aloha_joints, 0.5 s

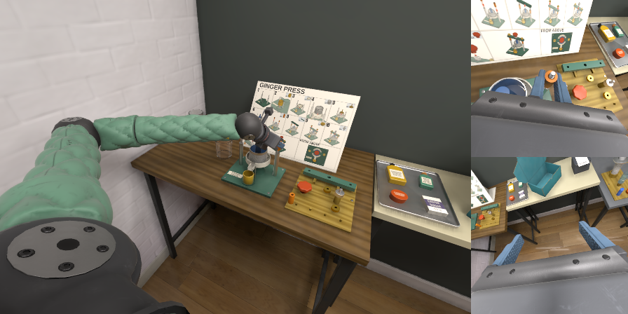R joints -19 62 66 137 -89 90 16, 464 -550 417, 74 20 -65, 21 -98 -6, 110. L joints 57 74 -63 120 -134 48 45, 783 401 164, 77 -17 -62, -21 -98 0, 18. Torso joints 724. Base. Head 41 35. Camera 124 57 613, 62 53 -58, 65 -76 0
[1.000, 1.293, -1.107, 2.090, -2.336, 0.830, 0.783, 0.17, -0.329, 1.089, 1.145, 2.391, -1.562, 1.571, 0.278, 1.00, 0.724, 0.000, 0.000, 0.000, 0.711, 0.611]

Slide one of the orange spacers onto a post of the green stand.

[0.998, 1.292, -1.132, 2.084, -2.363, 0.809, 0.800, 0.11, -0.330, 1.087, 1.144, 2.392, -1.563, 1.570, 0.277, 1.00, 0.725, 0.000, 0.000, 0.000, 0.711, 0.611]
